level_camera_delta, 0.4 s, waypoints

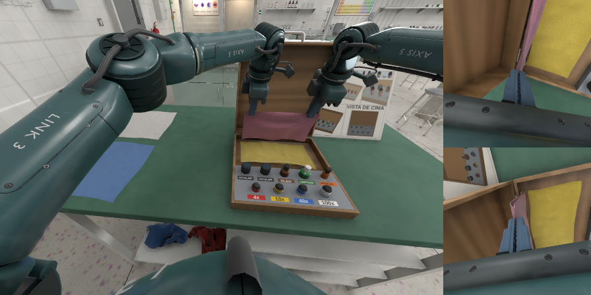R 300 232 454, 3 97 26, -7 26 -96, 2. L 105 234 474, 0 97 26, -9 26 -96, 2. Base. Head 6 40. Camera 1182, 0 64 76, 100 0 0

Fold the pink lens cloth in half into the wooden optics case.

R501504504500500500498 L501503503500500500498 B500500500 E504499
